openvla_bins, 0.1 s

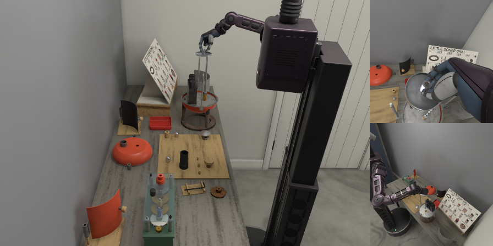R 98 -370 1621, -24 96 16, -85 -28 45, 12, tips 14 25 105, 20 50 105, 6 47 105, -9 36 47, -18 35 43. Base. Camera 983, 3 -85 -52

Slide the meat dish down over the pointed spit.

132 125 134 127 126 126 0 128 128 128 128 128 128 128 128 128 128 128 128 128 128 128 128 128 128
